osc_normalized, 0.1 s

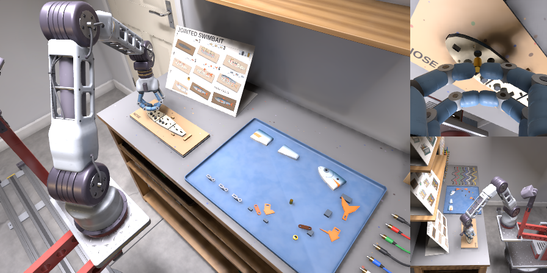R 722 234 58, -18 -17 -97, 70 -71 0, 4, tips 19 -11 131, 18 9 131, -18 6 130, -18 -6 130. Base. Camera 290 -616 806, 44 54 -72, 70 -71 -9

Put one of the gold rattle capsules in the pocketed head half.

[0.001, 0.002, -0.009, 0.000, 0.000, 0.000, 1.00, 0.000, 0.000, 0.000, 0.000, 0.000, 0.000, 0.000, 0.000, 0.000, 0.000, 0.000, 0.000, 0.000, 0.000, 0.000]
